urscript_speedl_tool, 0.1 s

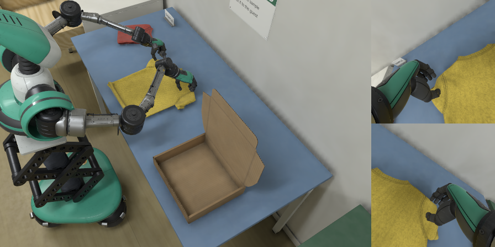R 12 1125 1086, 1 100 0, 96 -1 29, 34, tips 15 22 124, 21 71 125, 4 71 126, -12 72 122, -27 73 110. L -136 1122 1318, 1 100 1, -69 2 -72, 34, tips 15 -22 124, 21 -71 125, 4 -71 126, -13 -72 122, -28 -74 109. Base. Camera 1194, 1 80 60, 100 -1 0

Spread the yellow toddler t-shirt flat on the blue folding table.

speedl(in_tool([0.013, 0.063, 0.027, -0.03, -0.06, 0.09]), a=5) # right
rq_move(165) # right
set_thumb([0.000, 0.000, 0.000]) # right
set_index([0.000, 0.000, 0.000]) # right
set_middle([0.000, 0.000, 0.000]) # right
set_ring([0.000, 0.000, 0.000]) # right
set_little([0.000, 0.000, 0.000]) # right
speedl(in_tool([0.017, -0.055, 0.030, -0.02, -0.03, -0.08]), a=5) # left
rq_move(164) # left
set_thumb([0.000, 0.000, 0.000]) # left
set_index([0.000, 0.000, 0.000]) # left
set_middle([0.000, 0.000, 0.000]) # left
set_ring([0.000, 0.000, 0.000]) # left
set_little([0.000, 0.000, 0.000]) # left
set_base([0.000, 0.000, 0.00])
